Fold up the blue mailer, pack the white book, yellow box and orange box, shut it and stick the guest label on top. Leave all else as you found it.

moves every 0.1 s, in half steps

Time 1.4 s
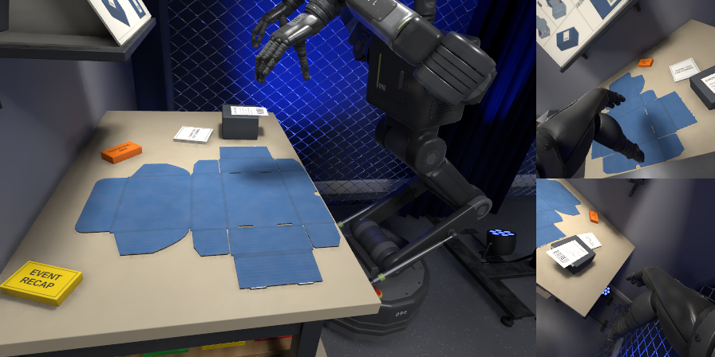C531 R507548564500600500405500470096t515488623i521606624m504606625r487607622l472604602e574505637 L512547449500600500595500530096t515512623i521394624m504394625r487393622l472396602e582527398

R503498500 L503498500
L501498498
L498498493503502500500
L491498480504506498500e505520491
L483500463506512499500e503536490
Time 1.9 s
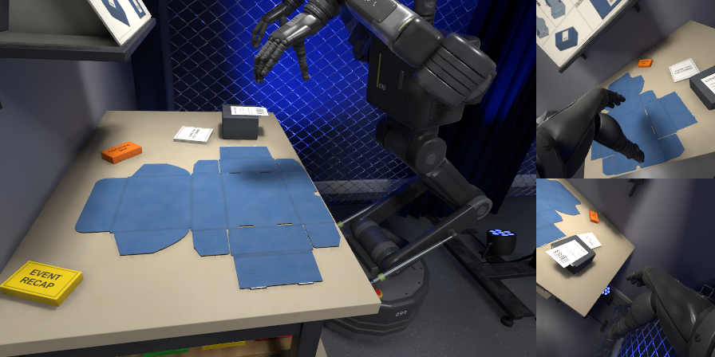C531 R507548564500600500405500470096t515488623i521606624m504606625r487607622l472604602e574505637 L511547447501600501596499528096t515512623i521394624m504394625r487393622l472396602e582528397

L479506447507516498500e507550485
L474512430508518499500e515554481
L472518411510518500500e518560481
L474526389507518503500e528566479
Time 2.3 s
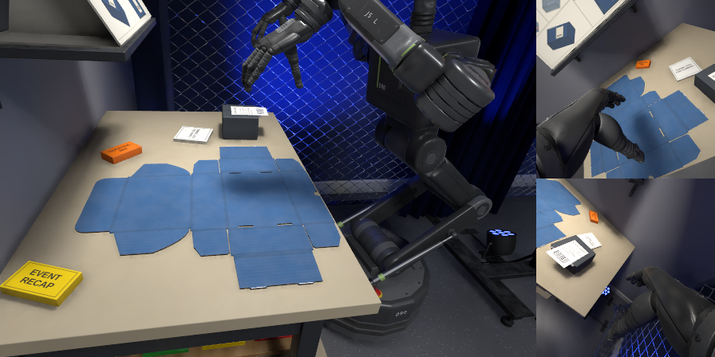C531 R507548564500600500405500470096t515488623i521606624m504606625r487607622l472604602e574505637 L506549434502600507599496516096t515512623i521394624m504394625r487393622l472396602e584539394

L480540368506518505500e533572478
L492550354503516505500e539570480
L505562344501514506500e544568481
L517568342497512507500e547560484
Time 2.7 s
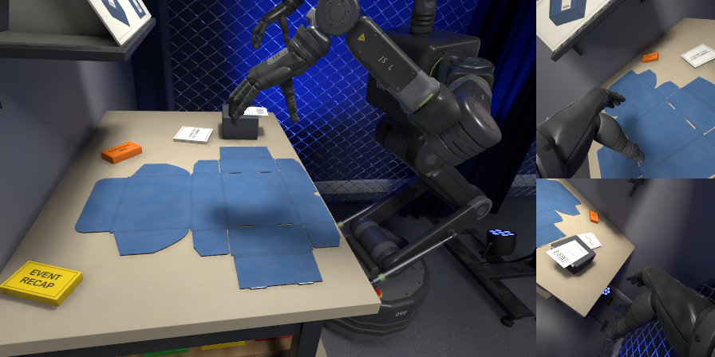C531 R507549564500600500405500470096t515488623i521606624m504606625r487607622l472604602e574505637 L503562401500599510600500504096t515512623i521394624m504394625r487393622l472396602e594557389

L529574346492510507500e548556488
L540574355491508505500e547546489
L546570370489506504500e543538491
L545560390489504501500e538530495
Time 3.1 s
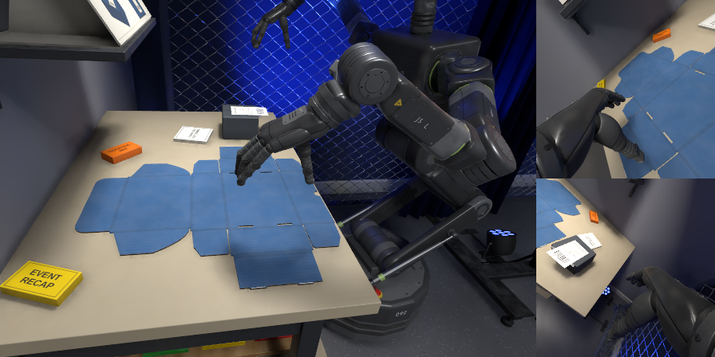C531 R507548563500600500405500470096t515488623i521606624m504606625r487607622l472604602e574505637 L510575375497600506600503499096t515512623i521394624m504394625r487393622l472396602e602564387

L541548415489502501500e529522495
R502498501 L534534442e524516496
L521516468e514508499
L509504489497500500500
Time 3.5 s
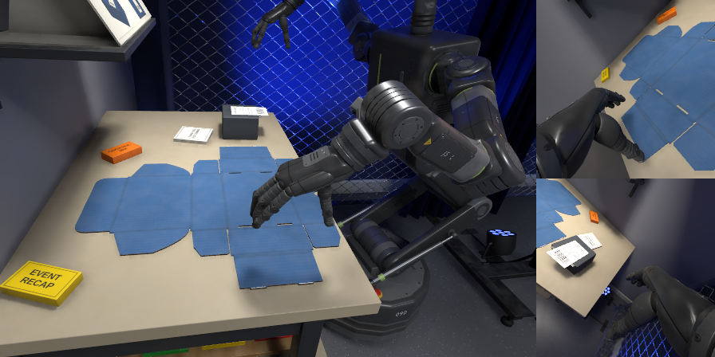C531 R507548563500600500405500470096t515488623i521606624m504606625r487607622l472604602e574505637 L517583361496600501600504498096t515512623i521394624m504394625r487393622l472396602e606567387

hold
hold
hold
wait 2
L502496501
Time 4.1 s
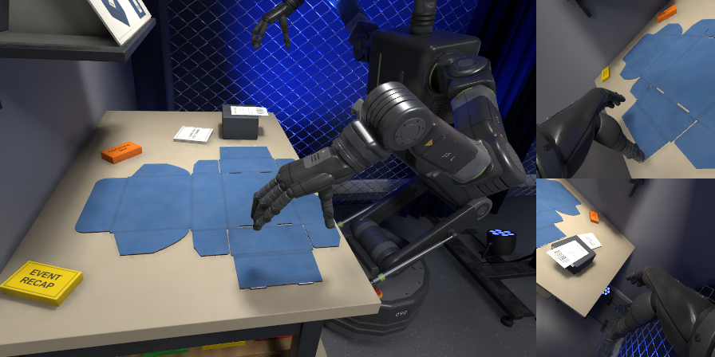C531 R507548563500600500405500470096t515488623i521606624m504606625r487607622l472604602e574505637 L517584360497600500600503498096t515512623i521394624m504394625r487393622l472396602e607567387

L502494504
hold
hold
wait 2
R500498503
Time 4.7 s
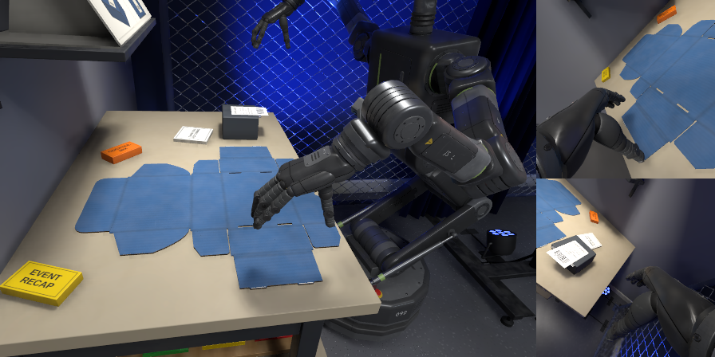C531 R507548563500600500405500470096t515488623i521606624m504606625r487607622l472604602e574505637 L517583361497600500600503498096t515512623i521394624m504394625r487393622l472396602e607567387

R497500507497502500500
R493500515494504501500 L502496501
R488502521493508502500
R483504527492510501500
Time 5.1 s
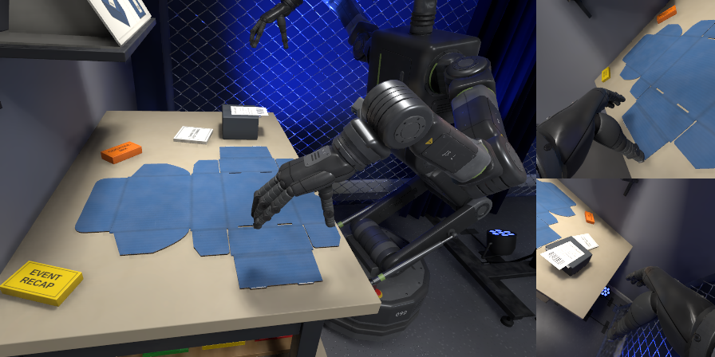C531 R505549566499600497404499474096t515488623i521606624m504606625r487607622l472604602e574508639 L517583361497600500600503498096t515512623i521394624m504394625r487393622l472396602e607567387

R479510532490510500500
R477514535488512498500e491560524
R473520537486514499500
R470528535486514499500 L502498501
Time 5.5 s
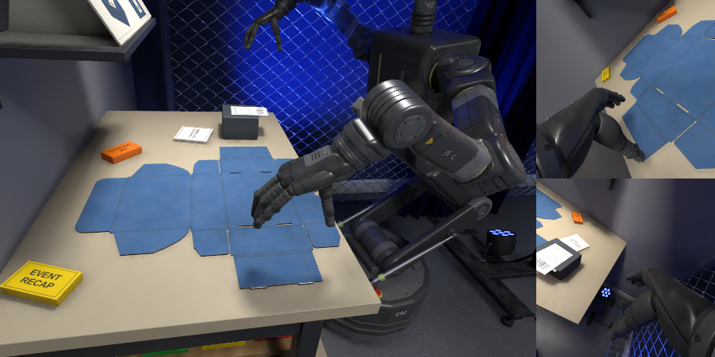C531 R499552573500599487402498482096t515488623i521606624m504606625r487607622l472604602e573520644 L517583361497600500600503498096t515512623i521394624m504394625r487393622l472396602e607567387

R469536532485514496500e482584516
R467542525484512495500e477588510
R463552517482512493500e469596506
R463558504485510493500e462596493
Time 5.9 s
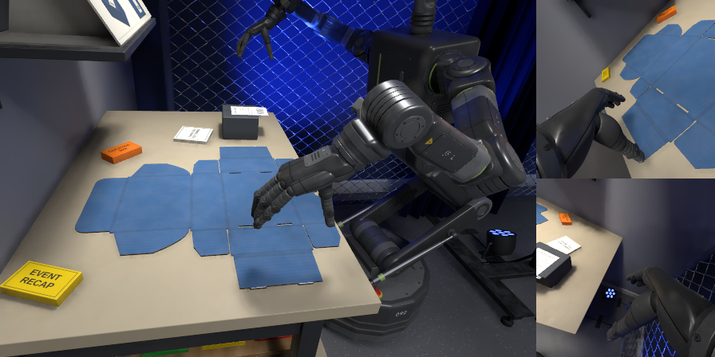C531 R492562577502597475400500491096t515488623i521606624m504606625r487607622l472604602e568538646 L517583361497600500600503498096t515512623i521394624m504394625r487393622l472396602e607567387

R465564490486508492500e455598482
R463570473486506489500
R464570453489502488500
R467570432490500490500
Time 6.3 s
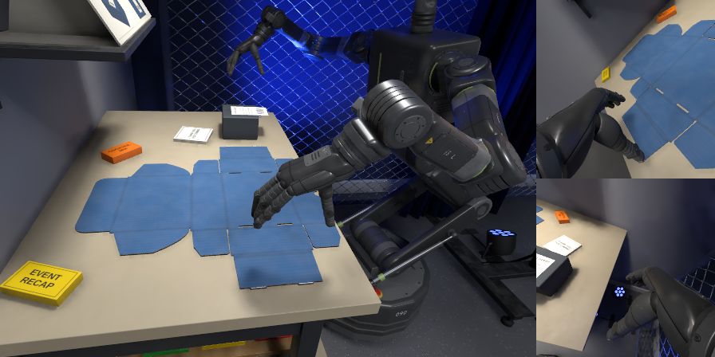C531 R484577569509594466400508494096t515488623i521606624m504606625r487607622l472604602e557559640 L517583361497600500600503498096t515512623i521394624m504394625r487393622l472396602e607567387

R471564415493496489500
R474558399496494489500
R481552384499490492500
R488542372502488494500
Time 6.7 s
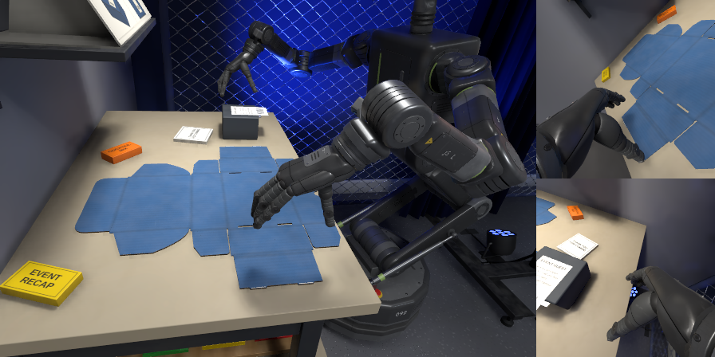C531 R479590544519592466402516487096t515488623i521606624m504606625r487607622l472604602e539577619 L517583361497600500600503498096t515512623i521394624m504394625r487393622l472396602e607567387

R496532365505488497500
R502520360508486499500
R512510358510484503500
R518500363512484507500
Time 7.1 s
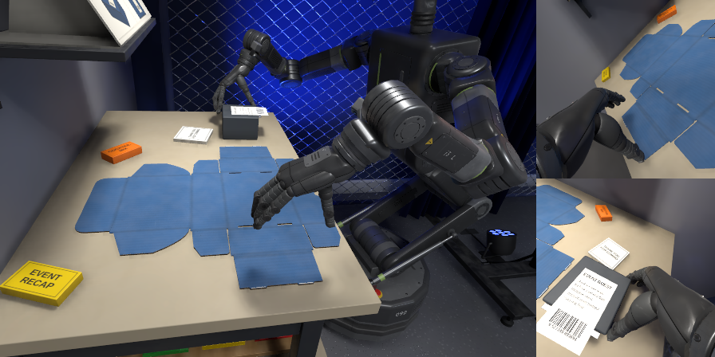C531 R480593517521595476404516478096t499485619i521606624m504606625r487607622l472604602e527580596 L517583361497600500600503497096t515512623i521394624m504394625r487393622l472396602e607567387

R526492366514486508500
R534488363513486513500t515504504
R534480366513490516500t525512509
R533478380513492516500t523518510
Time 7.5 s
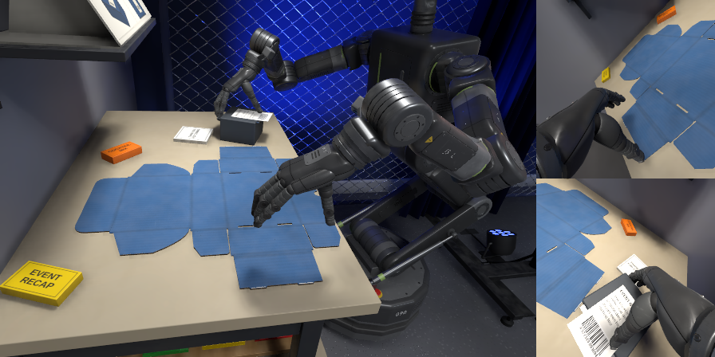C531 R485590495515598486405511472096t512483621i516612621m504607625r487607622l472604602e521578579 L517583361497600500600503498096t515512623i521394624m504394625r487393622l472396602e607567387

R544484394513490516500t518514506i503495502
R550480409512486517500t511511503i504491504
R545476426509488518500i501498501m502496501e491474431
R536476439507492516500t497499500e495474442
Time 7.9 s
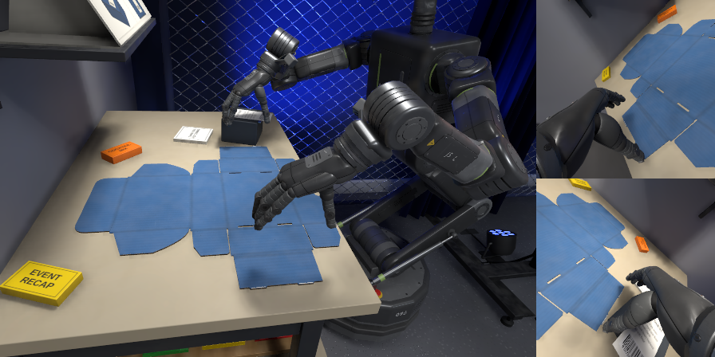C531 R493586476505600495407502465095t526496625i521605624m504606625r487607621l472604602e518572561 L518583360496600500600504498096t515512623i521394624m504394625r487393622l472396602e607567386

R526482455507494513500t491494498e498478452
R519484467504496511500t490493498
R514490476504496508500
R511492486
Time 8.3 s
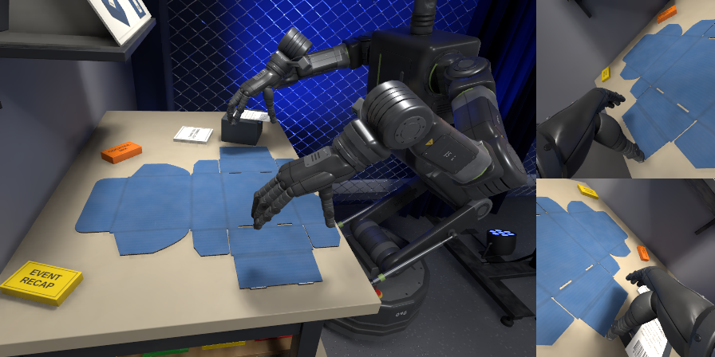C531 R497584469497600499408497462096t516489623i521606624m504606625r487607622l472604602e518569553 L517583361497600500600503498096t515512623i521394624m504394625r487393622l472396602e607567386

R507494495500498503500
hold
hold
hold
hold
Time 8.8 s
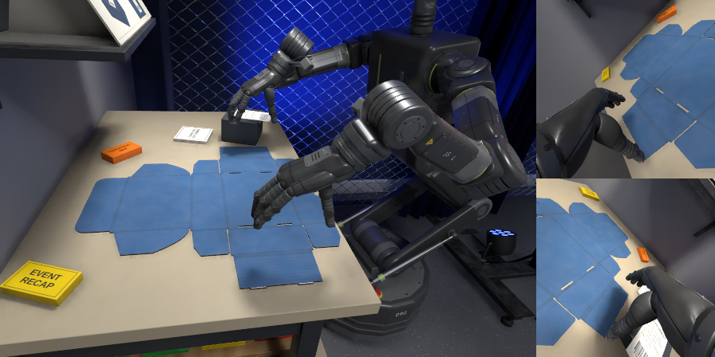C531 R497583469497600499408496461096t515488623i521606624m504606625r487607622l472604602e518568552 L517583361497600500600503498096t515512623i521394624m504394625r487393622l472396602e607567386

hold
hold
R502496504
hold
R502496504
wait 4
R502498504 L502496504 B500501500
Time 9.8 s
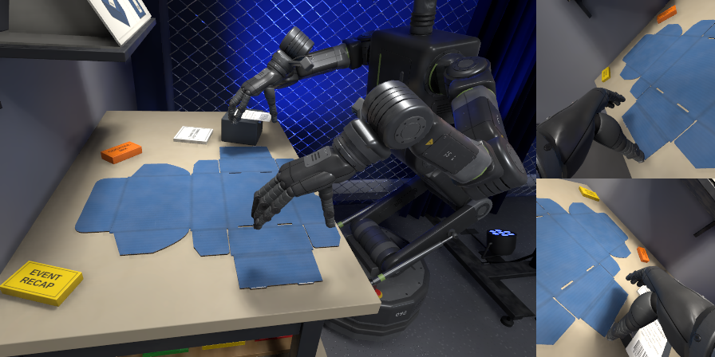C531 R497583469497600499408497461096t515488623i521606624m504606625r487607622l472604602e518568552 L517583361497600500600503498096t515512623i521394624m504394625r487393622l472396602e607567386

R501498506 L502496507 B500502500
R501498508 L502498507 B500503499
R501498508 L501498508 B500503499
R501498508 L500496510 B501504499
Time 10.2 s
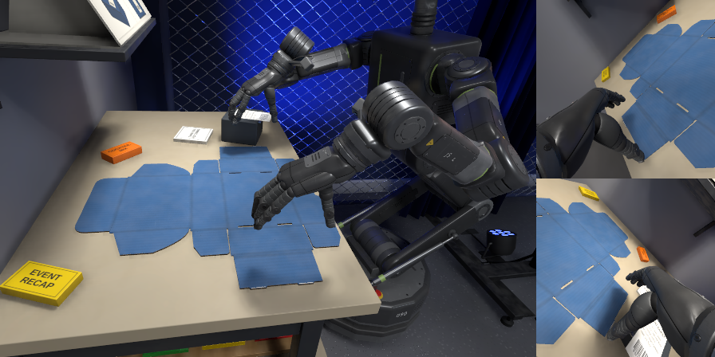C531 R497583470497600499408497462096t515488623i521606624m504606625r487607622l472604602e519569552 L517583361497600500600503497096t515512623i521394624m504394625r487393622l472396602e607567385

R500498510 L501496511 B501505499
R498498512 L501496511 B501506499
R500498513 L503498513 B500507499
R500496516 L503496515500498500500 B500508498
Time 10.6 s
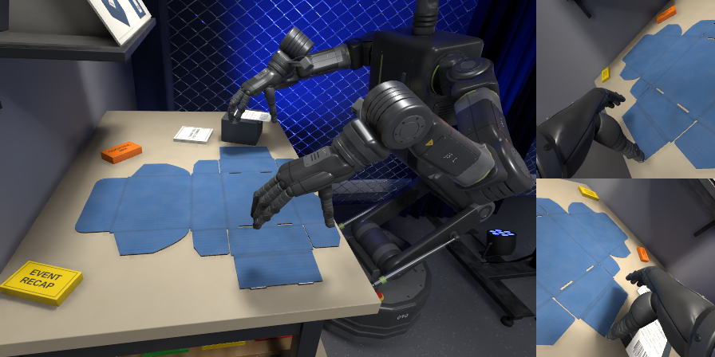C531 R497583469497600499408497462096t515488623i521606624m504606625r487607622l472604602e519569552 L517583361497600500600503497096t515512623i521394624m504394625r487393622l472396602e608568383

R499496517 L502496517 B500508498
R497498516500498500500 L502496517 B501509498
R496498517 L499498520 B501510498
R498498519 L501498518 B501511498
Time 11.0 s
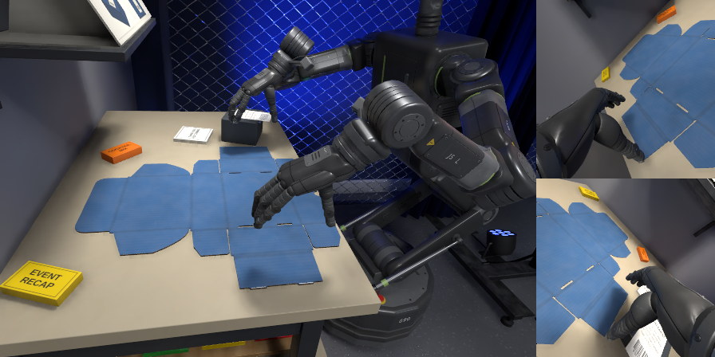C531 R497583470497600499408497462096t515488623i521606624m504606625r487607622l472604602e520570551 L517583361497600500600503497096t515512623i521394624m504394625r487393622l472396602e609569379

R499498520 L502496520 B501511498
R498498522 L502496523500498500500 B501512497
R497498523500498500500 L503496525 B501512497
R497498523 L501498524 B501513497
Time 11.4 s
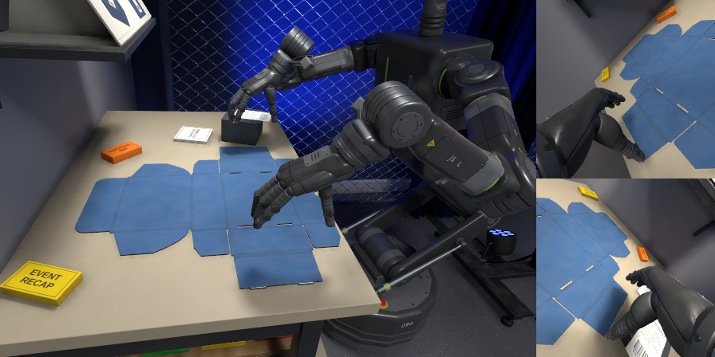C531 R497583470497600499408497462096t515488623i521606624m504606625r487607622l472604602e521570551 L517583361497600500600503497096t515512623i521394624m504394625r487393622l472396602e610569375

R498498524 L501496524 B501513497
R497498526 L501496527500498500500 B501514497
R496498527500498500500 L503498528 B501515497
R496498527 L502498530 B502516497
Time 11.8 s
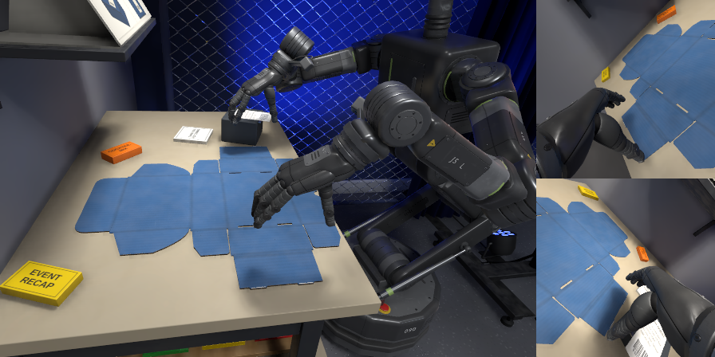C531 R497583470497600499408497462096t515488623i521606624m504606625r487607622l472604602e523571551 L517583361497600500600503497096t515512623i521394624m504394625r487393622l472396602e611570369

R496498527 L500498528 B502516497
R497498526500498500500 L500496528500498500500 B501516497
R496498527e500496528 L502496530 B501516496
R496496530 L503496531 B501517496
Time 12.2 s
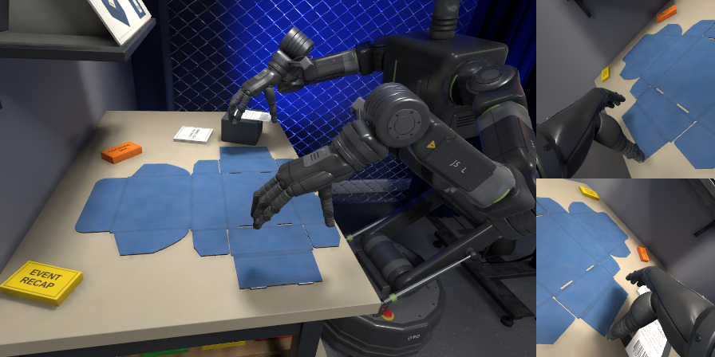C531 R497583470497600499408497461096t515488623i521606624m504606625r487607622l472604602e525571551 L517583361497600500600503498096t515512623i521394624m504394625r487393622l472396602e611571363

R495496532 L503498531500498500500 B502517496
R496500530500498500500 L500500531 B502517497
R495498529 L500498531 B502517496
R495498532500498500500 L501496534 B501518496
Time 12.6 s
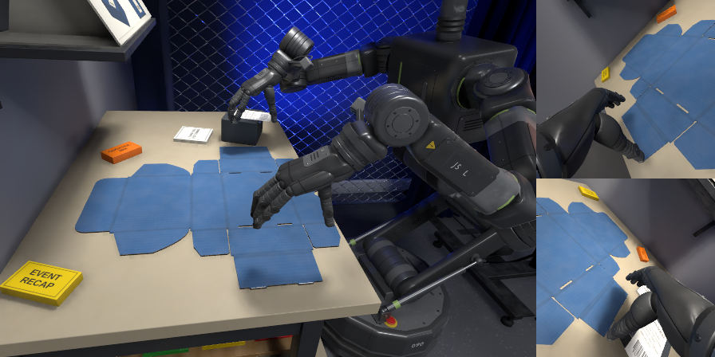C531 R497583470497600499408496462096t515488623i521606624m504606625r487607622l472604602e527571550 L517583361497600500600503497096t515512623i521394624m504394625r487393622l472396602e611572357

R496498530 L502496532500498500500 B501518496
R497498529500498500500 L503496531 B501518497
R496498530 L502496532 B502518496
R494498533500498500500 L502498532500498500500 B502518496
